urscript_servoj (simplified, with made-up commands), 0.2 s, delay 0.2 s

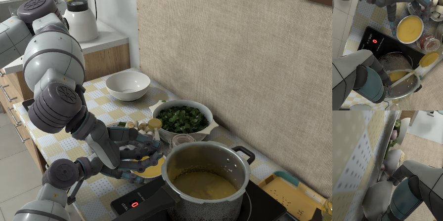R joints 86 -2 -75 101 -6 -49 -24, 674 423 62, 94 22 -28, -20 98 7, 111, tips 22 -9 153, 31 122 156, 6 123 155. L joints -22 123 66 128 58 -76 -87, 757 276 259, 96 26 -11, 9 11 99, 0, tips 21 -48 152, 28 -65 155, 6 -65 154. Torso joints 269. Camera 871 -304 768, -12 82 -56, 99 15 0
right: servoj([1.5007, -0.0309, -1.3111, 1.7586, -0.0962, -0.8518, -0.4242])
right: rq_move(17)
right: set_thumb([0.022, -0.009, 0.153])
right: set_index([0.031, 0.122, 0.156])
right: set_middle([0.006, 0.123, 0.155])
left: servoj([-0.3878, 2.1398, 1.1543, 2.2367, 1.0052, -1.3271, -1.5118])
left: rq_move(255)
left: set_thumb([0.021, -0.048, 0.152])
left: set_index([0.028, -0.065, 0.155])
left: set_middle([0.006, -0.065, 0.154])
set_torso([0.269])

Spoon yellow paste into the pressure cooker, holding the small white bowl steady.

right: servoj([1.5027, -0.0293, -1.3100, 1.7597, -0.0935, -0.8515, -0.4250])
right: rq_move(49)
right: set_thumb([0.022, -0.004, 0.154])
right: set_index([0.030, 0.123, 0.155])
right: set_middle([0.006, 0.122, 0.155])
left: servoj([-0.4497, 2.3139, 1.2034, 2.0296, 1.0297, -1.2550, -1.4809])
left: rq_move(254)
left: set_thumb([0.023, -0.068, 0.144])
left: set_index([0.029, -0.049, 0.148])
left: set_middle([0.006, -0.061, 0.152])
